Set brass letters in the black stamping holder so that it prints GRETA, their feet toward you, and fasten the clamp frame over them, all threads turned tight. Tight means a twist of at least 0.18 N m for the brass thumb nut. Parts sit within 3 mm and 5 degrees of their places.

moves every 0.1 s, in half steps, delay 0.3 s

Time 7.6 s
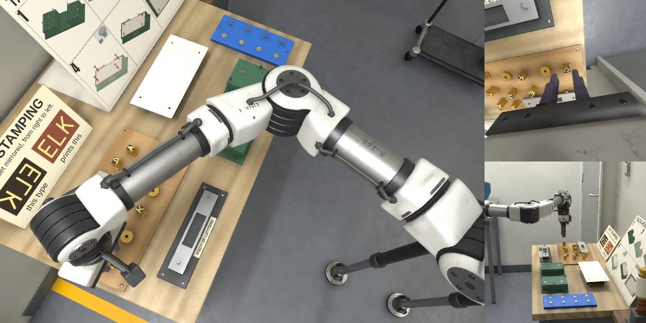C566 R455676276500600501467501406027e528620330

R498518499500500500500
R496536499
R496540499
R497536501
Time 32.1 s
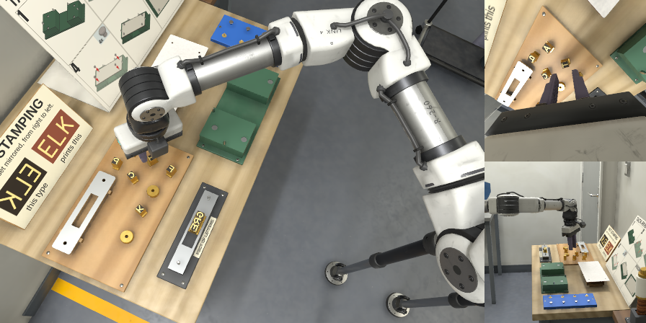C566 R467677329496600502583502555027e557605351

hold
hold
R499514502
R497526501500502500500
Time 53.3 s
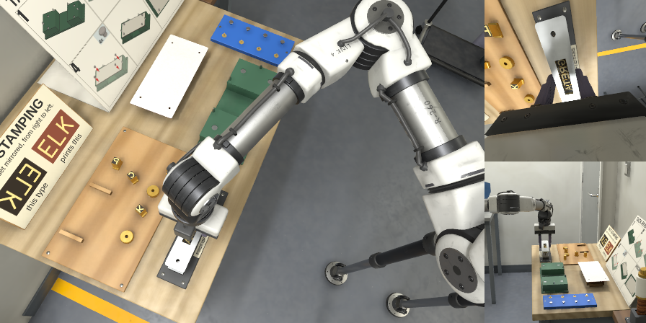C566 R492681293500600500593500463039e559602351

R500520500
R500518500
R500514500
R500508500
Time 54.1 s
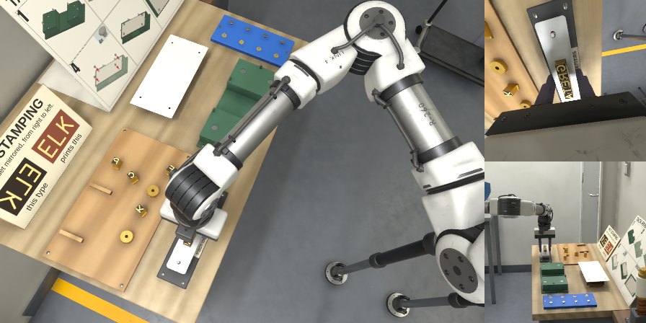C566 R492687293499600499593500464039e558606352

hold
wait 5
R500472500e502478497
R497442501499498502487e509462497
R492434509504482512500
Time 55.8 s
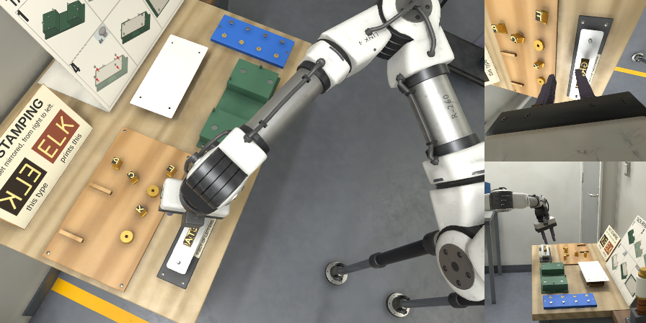C566 R484673300469595508595530507037e568596354

R463502533505450465500
R470510526497458464500
R474522524495462465500
R482534517495468472500e449530483
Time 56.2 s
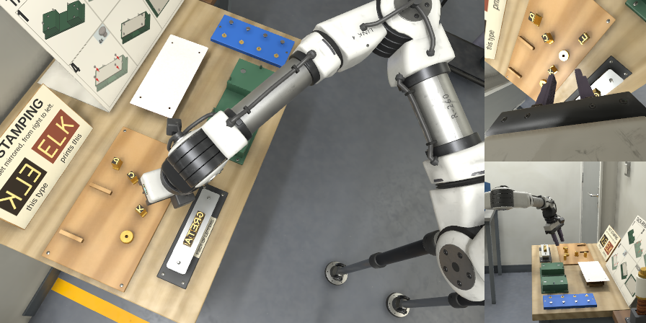C566 R474673309476597508583516553037e561596351

R490540508495474482500e463528487
R498528503498486492500e484514494
R502510501499496497500e494508498
hold
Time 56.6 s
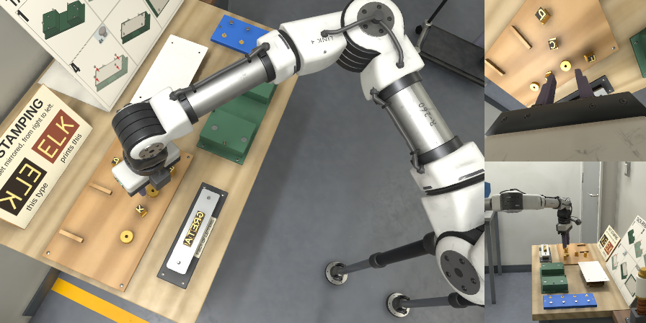C566 R469679313498600501568501573037e552603348

hold
R498520499
R498540499
R498544499
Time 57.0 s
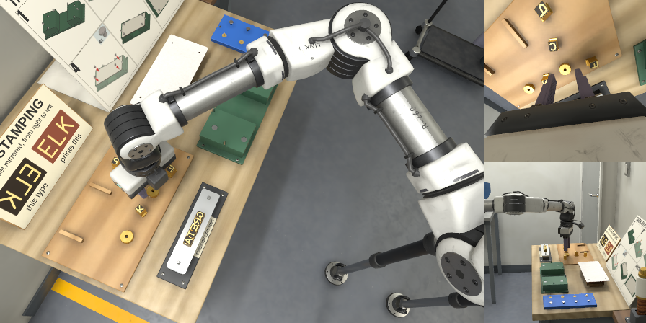C566 R469681313500600500565500576037e551604348

R500534500e494512498
R500518500
R500506500
hold
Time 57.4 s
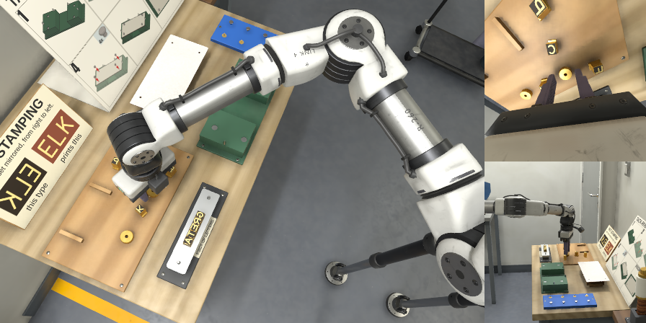C566 R469688313500600500565500576037e550608348

R500500500500500500463
hold
hold
hold
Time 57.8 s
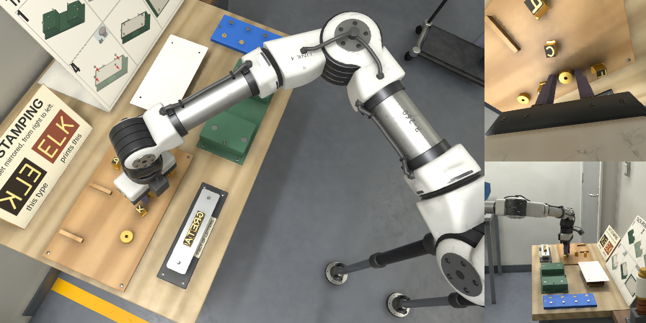C566 R469690313500600500565500576037e550608348

hold
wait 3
R500468500
R502436501502498501500
R507424500505486511500e527454506
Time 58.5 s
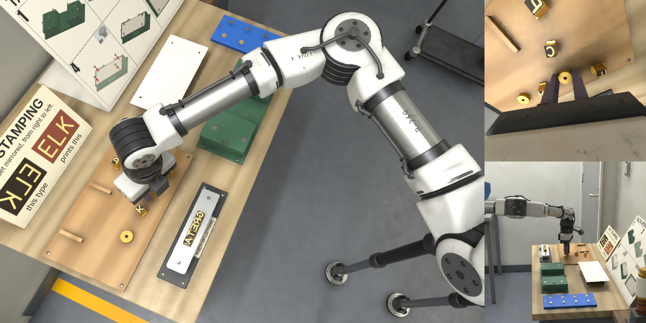C566 R469690313500600500565500576025e550608348

R514432497508474520500e544452513
R526454498514466526500e561458520
R537476496519464529500
R546492492523458530500
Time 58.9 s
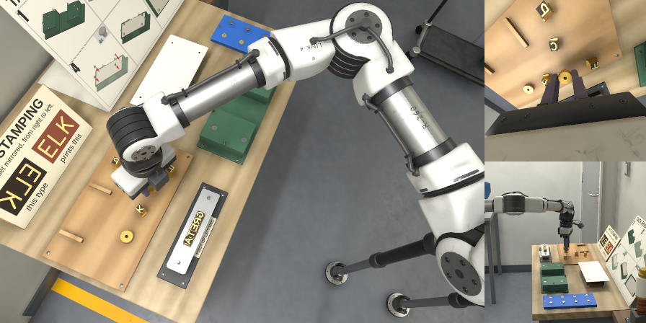C566 R470678313495600502560502580025e555600349

R552496491524450526500
R563500489522436507500e564472509
R570500489519430486500
R563502492510438471500e524498504
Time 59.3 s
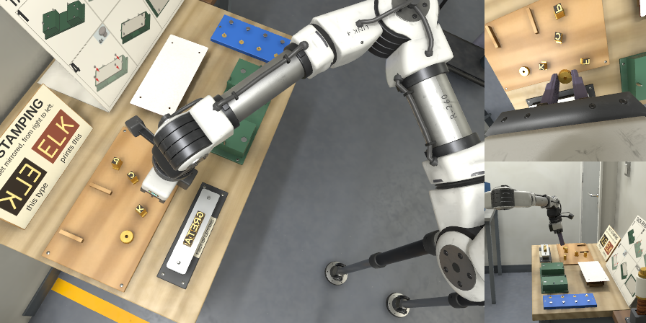C566 R478673312471595511534499594025e571594354

R552504491501450462500e505526511
R543510493494458459500e488530507
R541520494491462463500e483524503
R528532495492470473500e483524503
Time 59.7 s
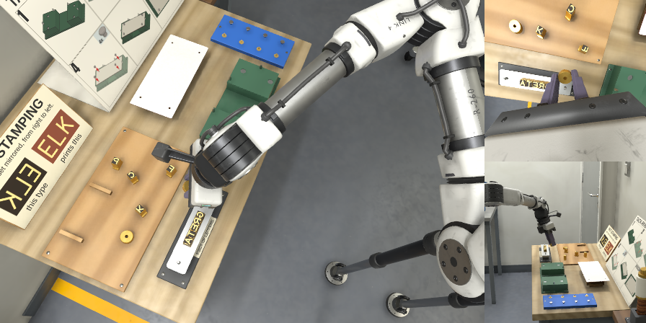C566 R491673310477597508487488598025e577593355

R516540498496478485500e484524502
R506530499497488493500
hold
hold
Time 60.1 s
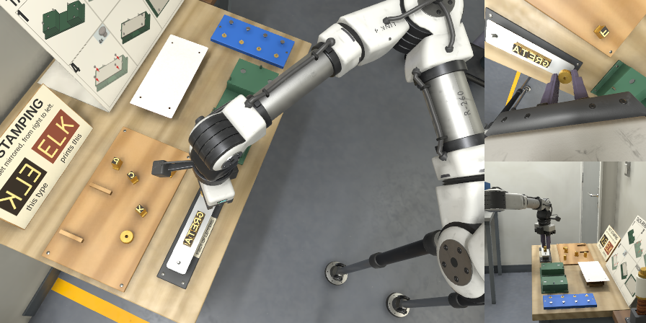C566 R499678309499600500461499592025e574598356

hold
R499502502
R499504502
R500506500
R500508500
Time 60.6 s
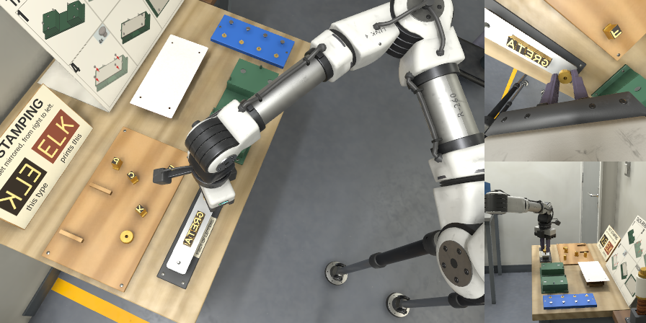C566 R499681309500600500458500591025e573599356

R500510500
R500512500
hold
hold
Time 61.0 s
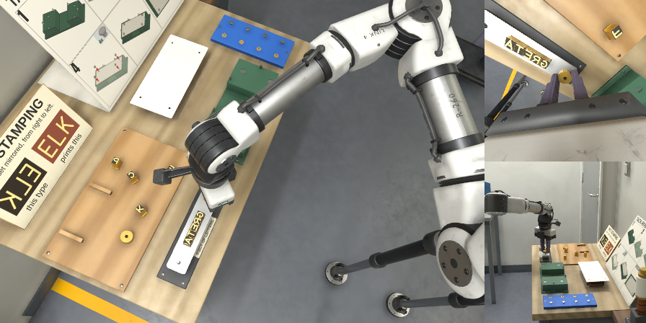C566 R499682309500600500458500591025e573600356

R500502500500550500500e497494498
R500502500500600500500
R502502501500620500500e498486496
R501502503500622500500
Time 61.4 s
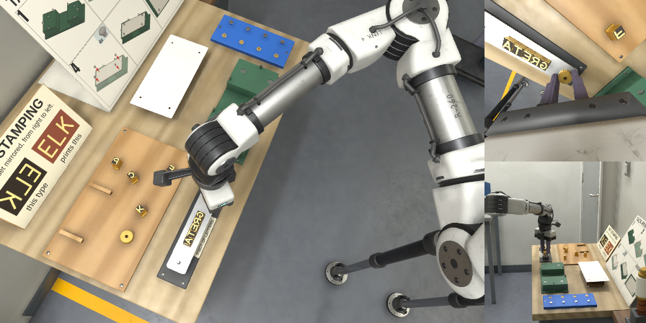C566 R499683309500600500461500592025e573600356

R501502503500622500500e496484495
R499502502500622500500
R499502502498622499500e494484494
R501502503498622499500
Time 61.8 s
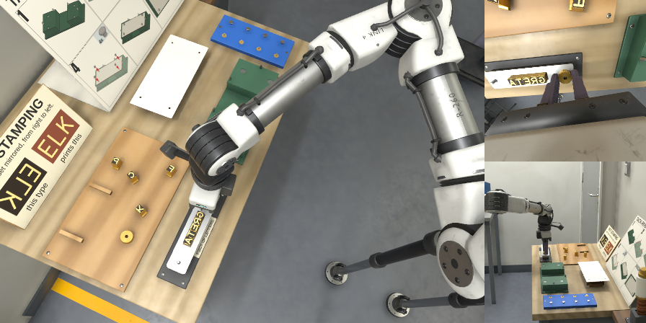C566 R499683309500600500546500589025e572597355

R501502503500622500500e497480493
R501502503500624500500
R501502503500624500500e496480492
R501502503501622498500e498498499
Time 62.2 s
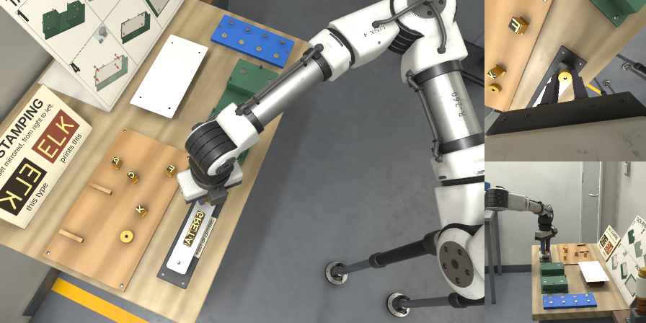C566 R499683309500600499595500531025e572595355

R501502503501622498500e501514506
R502502501500622500500
R502502501500622500500e498490496
R502500501498622499500
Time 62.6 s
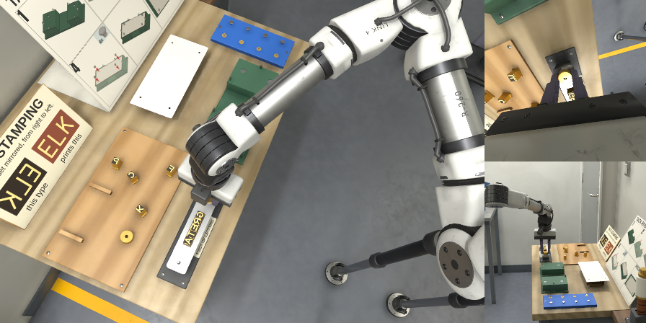C566 R499683309500600500576500435025e572594354

R502500501498622499500
R502500501498622499500e504512505
R502500501498622499500
R502500501498624499500e500496500
